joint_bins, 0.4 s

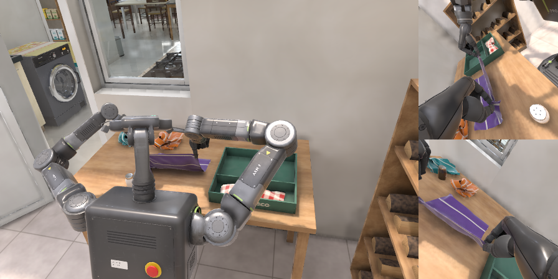R joints 145 33 -100 117 85 -75 84, 504 -46 906, -1 8 -100, 100 9 0, 0, tips 13 41 125, 17 50 125, 7 45 63, -10 43 56, -22 41 51. L joints 111 56 -65 100 118 -86 -35, 504 199 902, 2 -1 -100, -9 100 -1, 0, tips 16 -40 123, 17 -54 124, 7 -45 63, -10 -43 56, -22 -42 51. Torso joints 91. Base. Camera -451 -347 1605, 82 21 -53, 20 -98 -6

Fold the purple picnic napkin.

129 125 133 104 136 125 106 0 128 128 128 128 128 128 128 128 128 128 128 128 128 128 128 135 119 132 111 124 125 123 0 128 128 128 128 128 128 128 128 128 128 128 128 128 128 128 128 128 128 128
